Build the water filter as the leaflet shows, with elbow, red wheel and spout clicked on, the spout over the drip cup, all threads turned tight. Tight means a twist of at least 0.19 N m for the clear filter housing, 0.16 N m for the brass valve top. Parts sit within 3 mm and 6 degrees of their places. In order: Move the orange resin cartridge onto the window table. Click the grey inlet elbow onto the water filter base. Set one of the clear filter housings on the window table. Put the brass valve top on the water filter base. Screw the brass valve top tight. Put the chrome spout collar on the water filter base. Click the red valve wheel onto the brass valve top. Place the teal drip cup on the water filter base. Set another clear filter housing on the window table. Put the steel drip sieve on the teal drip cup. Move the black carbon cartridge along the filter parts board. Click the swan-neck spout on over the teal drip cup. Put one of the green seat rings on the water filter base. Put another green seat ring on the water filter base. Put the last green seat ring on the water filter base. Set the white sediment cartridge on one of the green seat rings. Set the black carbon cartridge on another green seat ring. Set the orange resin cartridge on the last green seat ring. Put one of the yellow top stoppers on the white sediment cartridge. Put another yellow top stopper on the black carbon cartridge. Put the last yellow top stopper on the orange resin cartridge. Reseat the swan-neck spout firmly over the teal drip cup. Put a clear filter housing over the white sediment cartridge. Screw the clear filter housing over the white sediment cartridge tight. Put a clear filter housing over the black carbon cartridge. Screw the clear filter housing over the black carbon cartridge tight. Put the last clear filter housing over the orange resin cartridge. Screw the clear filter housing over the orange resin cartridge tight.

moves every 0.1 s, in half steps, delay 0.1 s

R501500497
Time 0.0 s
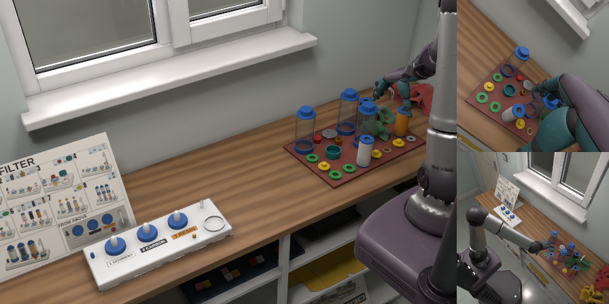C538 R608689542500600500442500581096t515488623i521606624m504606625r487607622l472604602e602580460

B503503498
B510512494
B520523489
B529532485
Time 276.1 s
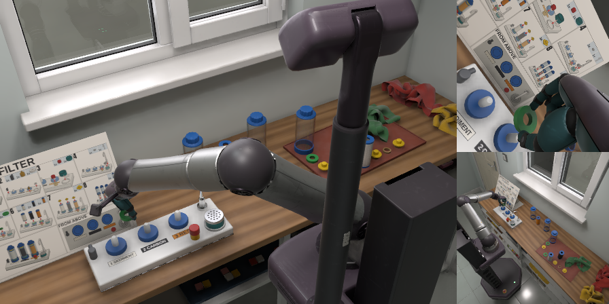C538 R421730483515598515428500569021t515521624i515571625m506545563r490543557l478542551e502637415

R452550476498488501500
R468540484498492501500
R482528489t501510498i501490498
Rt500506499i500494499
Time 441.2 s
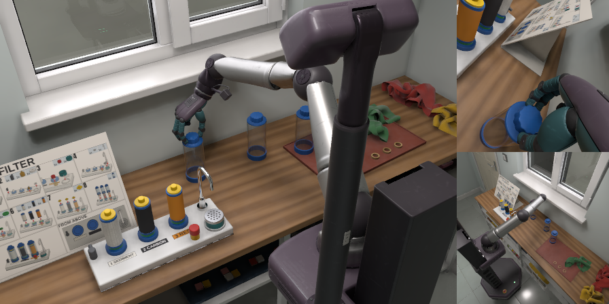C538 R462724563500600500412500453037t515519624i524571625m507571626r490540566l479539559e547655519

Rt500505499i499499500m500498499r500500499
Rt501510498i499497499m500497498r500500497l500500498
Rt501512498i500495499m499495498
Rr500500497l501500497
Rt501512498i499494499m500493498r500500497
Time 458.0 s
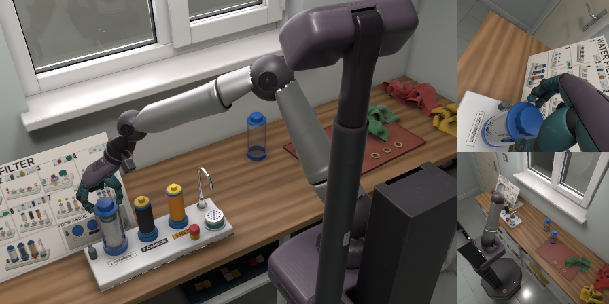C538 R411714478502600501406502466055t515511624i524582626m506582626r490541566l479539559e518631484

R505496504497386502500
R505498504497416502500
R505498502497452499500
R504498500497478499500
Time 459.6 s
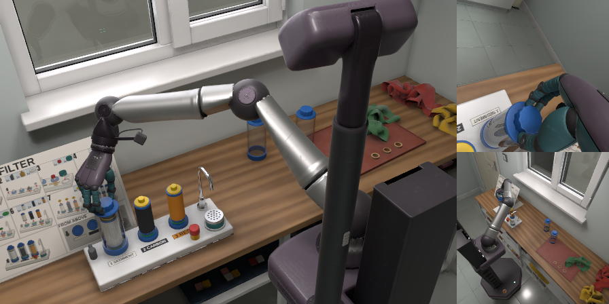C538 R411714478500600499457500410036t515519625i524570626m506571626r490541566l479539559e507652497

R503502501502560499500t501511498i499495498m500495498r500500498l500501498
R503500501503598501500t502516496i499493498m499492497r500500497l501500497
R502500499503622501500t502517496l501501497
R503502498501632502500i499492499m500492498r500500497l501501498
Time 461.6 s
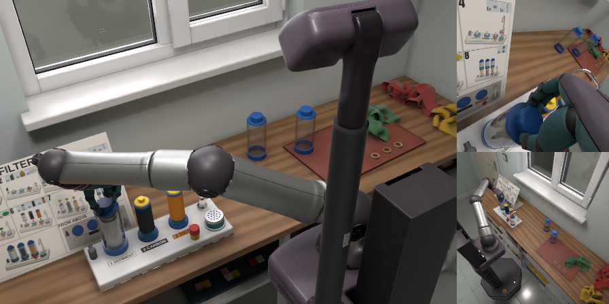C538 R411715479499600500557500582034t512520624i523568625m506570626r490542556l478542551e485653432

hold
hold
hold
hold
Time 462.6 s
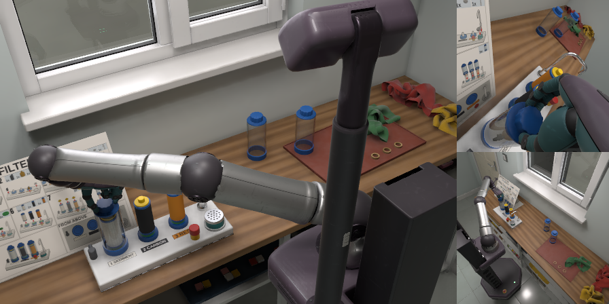C538 R411715479499600500571500571038t513519624i524571626m506572626r490543556l478542551e480661438

R504492495500404500500t501493500i500509500r500499504l501498505
R505494497500378500500t501497500m500506499r500498507l500499504
R505496497502362499500
R504498495502356499500m500499500r500500504l500500502
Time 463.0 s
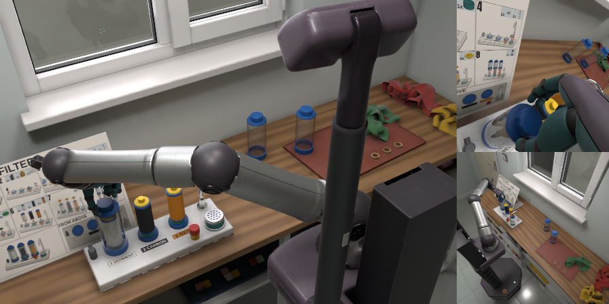C538 R411714479499600499531501595056t514511624i524581626m506583625r490541560l478540555e490646429

R503500494502354499500r500500502
R503500494500356500500r500500502
R504500495501366502500r500500502l500500502
R504498495501378502500r500500502
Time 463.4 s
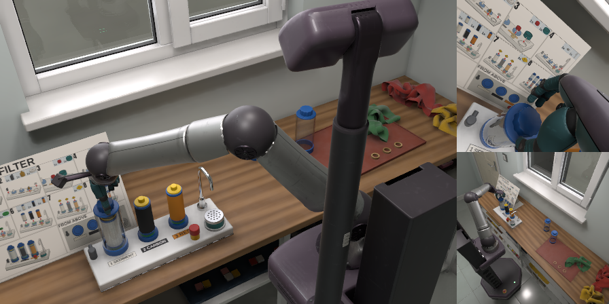C538 R411714479501600499449502586055t515512624i524581626m506582625r490540564l478540557e506628434

R503496496501388502500
R501496497499392503500l501500501
R502494499499394503500
R502494499499390503500l501499501
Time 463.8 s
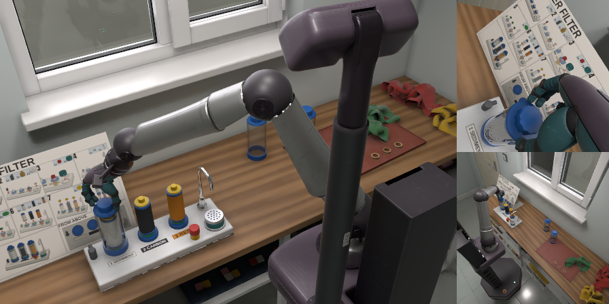C538 R411715478502600500406502534055t515512624i524581626m506582625r490540566l478540559e515623455

R502492499497382504500
R501490502497372502500
R502490503495364503500
R502490503495368503500
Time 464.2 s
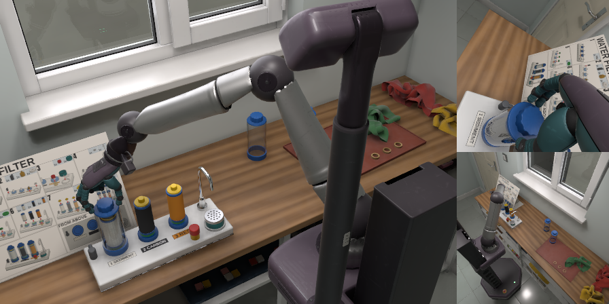C538 R411715478502600502406502467055t515512624i524581626m506582625r490540566l479539560e517631482

R505494504495386503500
R506496503497416502500
R505498502497452499500
hold
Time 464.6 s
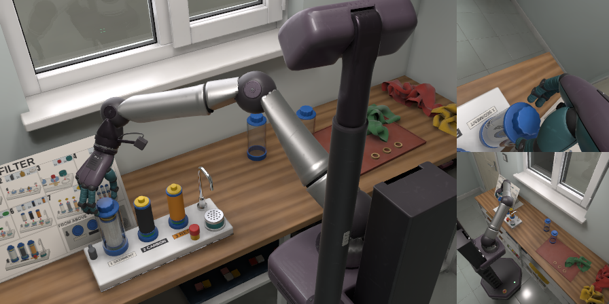C538 R411714478500600501448501415055t515512624i524581626m506582625r490540566l479539560e509648495

hold
R504500500500498500500
hold
hold
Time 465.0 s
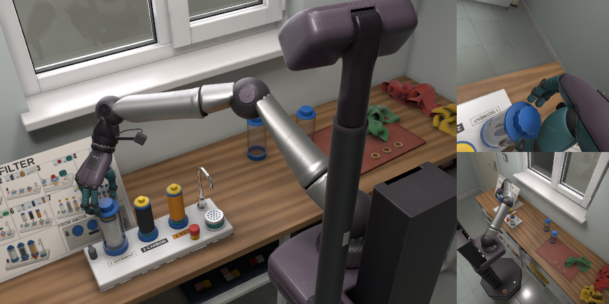C538 R411714479500600500456500410055t515512624i524581626m506582625r490540566l479539560e507651496

R502498499t500504500i500497500m500497500
R502500499t500505500i500495500m500495500
Rm500495500
R503502498t500504500i500495500m500495500
Rt500504500i500494500m500495500
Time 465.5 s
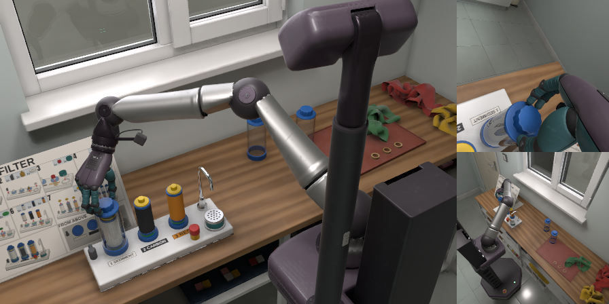C538 R411714479500600500456500410045t515517624i524576626m506577625r490540566l479539560e507651496

R503502498t500504500i500494500m500495500
Rt500504500i500494500m500495500
R503502501500504500500t500504500i500494500m500495500
R503500501500530500500t500499500i500499500m500495500
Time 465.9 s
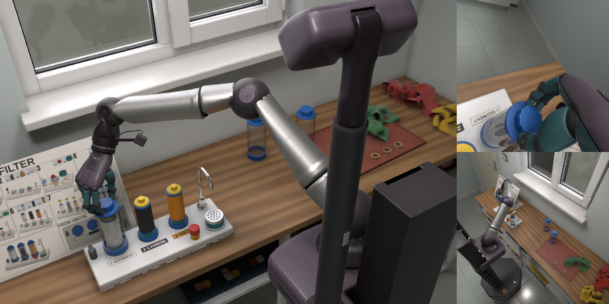C538 R411715478500600500456500410037t515519625i524571626m506572625r490540566l479539560e507651496

R503500501500560500500t500504499i500497499m500499499
R502500499500598500500t501511498i499495498m500497498r500500498l500500498
R503502501501622502500t502517497i499492498m500495498r500500497
R502502499501632502500t502518496i499491498m500494498l501500497
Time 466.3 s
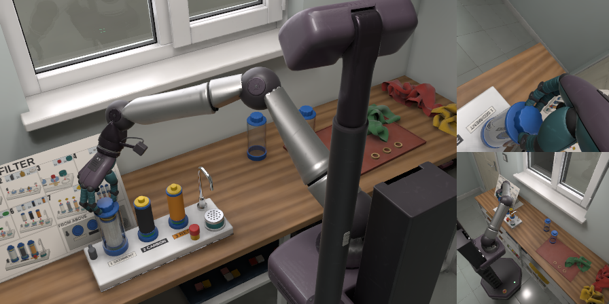C538 R411715478501600500425501434035t514520624i524570625m507571625r490540566l479539559e513644494

R503502498501630502500r500500497l501501497
R503502501501622502500r500500497
R503502501501612502500t504516497m499494499r500500497l501500498
R503502501503604501500r500500497l500500498
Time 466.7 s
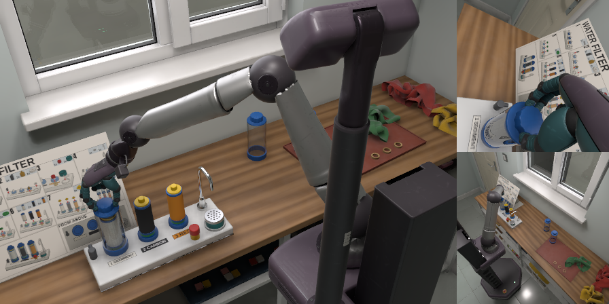C538 R411715479501600499400501503034t513520624i524569625m507570625r490540562l479540555e517626474

R503500501502602499500
R502500499502604499500m500494498r500501497l500500498
R502500499502610499500
R502500499503622498500t504517496r500501498l500501498
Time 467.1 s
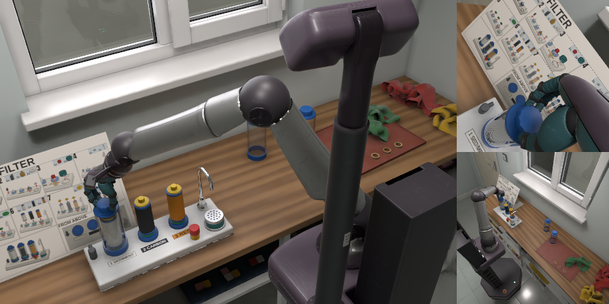C538 R411715479500600498420501560034t514520624i524569625m506570625r490541559l479540553e512623447

R502498499503634498500
R502498499503642498500t504517497r500501498
R501498497503644498500
R501498497503642498500l500501499
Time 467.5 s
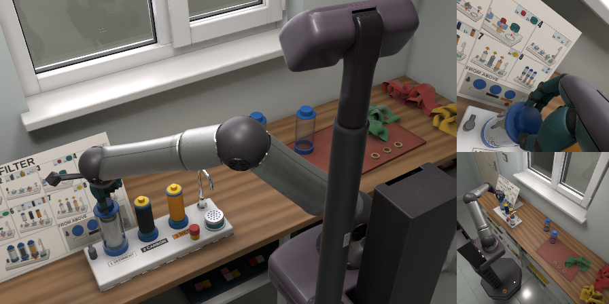C538 R411715479499600498486502599034t514520624i524568625m506569625r490542557l478541552e501634429

R501498497503636498500r499501499
R501500497501616497500
R503500496501590497500
R503500498499556498500
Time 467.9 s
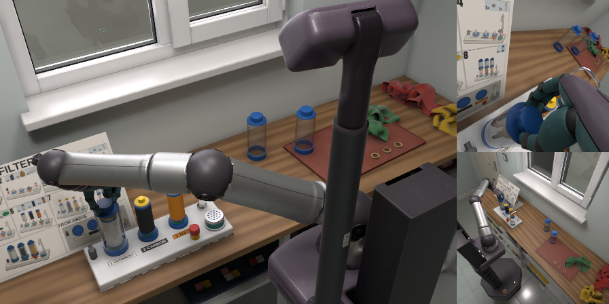C538 R411715479499600500559500581034t512521624i524569625m506571625r490542556l478542551e485654431

Rt507516497i498492498r500501500
hold
hold
R502498499499500498500
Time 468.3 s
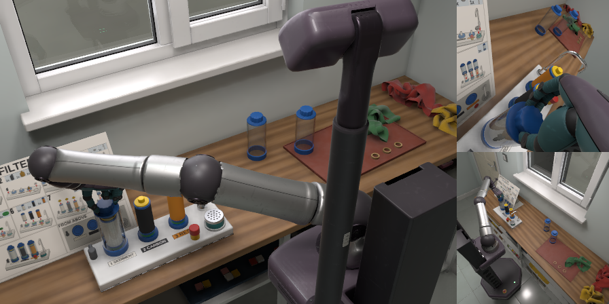C538 R411715479499600500572500569034t514521624i523570625m506571625r490543556l478542551e480662438

hold
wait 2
Rt503508499i500495499m500496499
R502496499t499500500i500499500m500499500
Rt500498500i500502500m500502500
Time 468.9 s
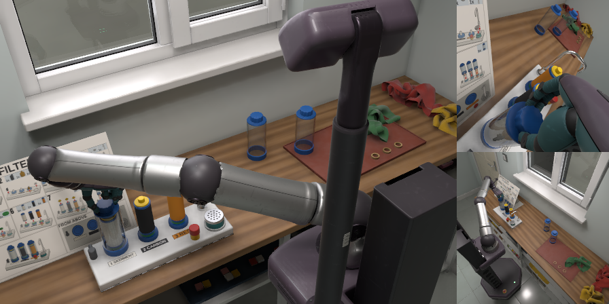C538 R411715479500600500572500569035t514520624i524570625m506571625r490543556l478542551e480663438

R501494497500494500500t500496500i500504500m500504500
R503494496500470500500t502491500i500512500m500511500r500499502l500499501
R503492496500440500500m500510500r500500504l501497503
R504492495500404500500t501495500i500507500m500506500r500499504l500499504
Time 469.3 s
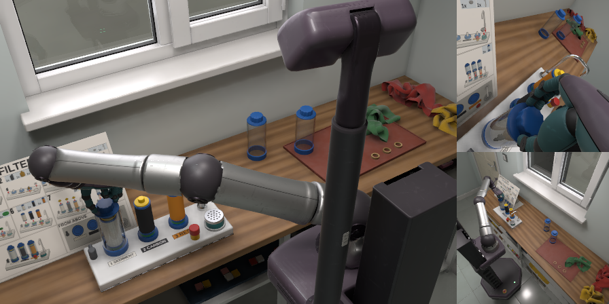C538 R411715479499600500566500575049t514514625i524578626m506578625r490543557l478541551e480661437

R505494497500380500500r500497504l501499503
R505496497500364500500t500501500r500497504l500501504
R505498497502358499500r500499504l501499505
R504500495502356499500r500500504
